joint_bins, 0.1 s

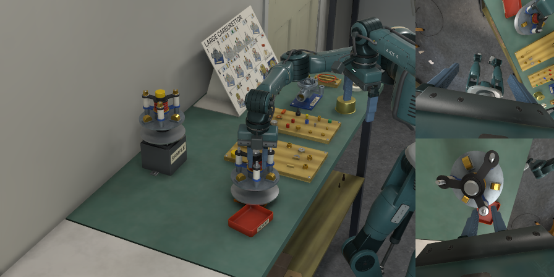R joints 86 12 -82 63 -96 96 -14, 558 -61 164, -2 -3 -100, -90 43 0, 28. L joints 133 32 -95 107 130 -97 76, 340 93 393, 0 0 -100, 0 -100 0, 110. Torso joints 432. Base. Camera 1136 1393 1198, -24 -82 -52, -96 29 -2

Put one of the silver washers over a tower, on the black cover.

128 128 128 129 128 128 128 83 128 128 128 128 128 128 128 255 128 128 128 128
